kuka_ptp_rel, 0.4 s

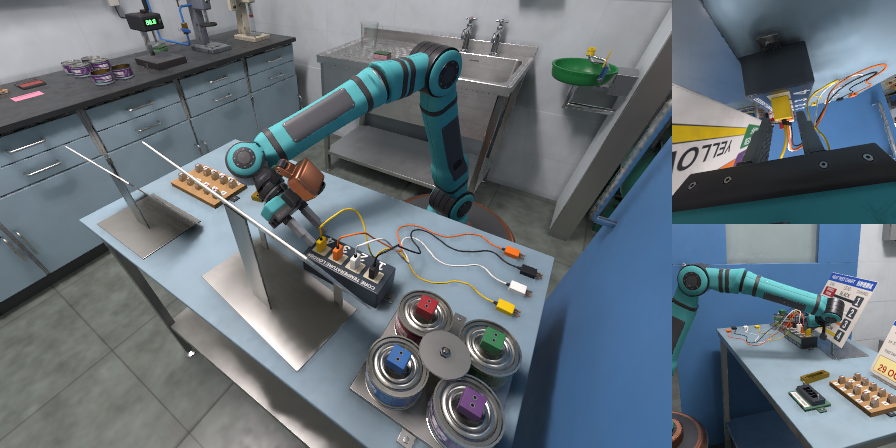R joints 8 20 87 51 100 -118, 785 76 96, -24 80 -54, -96 -29 -1, 35. Base. Camera 1059 502 584, -45 -59 -67, -78 63 -2

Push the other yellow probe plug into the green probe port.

PTP_REL {A1 -3.28, A2 -4.59, A3 -0.69, A4 1.21, A5 0.59, A6 6.30}
